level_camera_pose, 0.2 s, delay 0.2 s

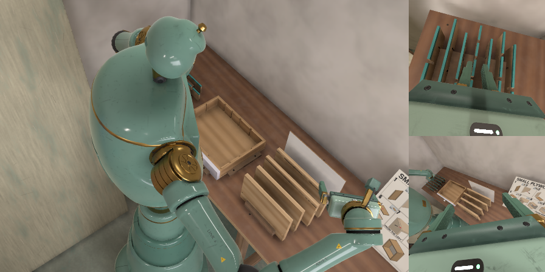R 407 996 590, 13 55 82, 99 1 -16, 110. L -122 1471 1469, -40 75 52, 80 0 61, 22. Base. Camera 1566, 3 80 60, 100 -4 0
R602749397513555582599501484110 L470868617460575552580500561022 B500500500

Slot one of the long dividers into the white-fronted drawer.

L469869618459575552579500562022
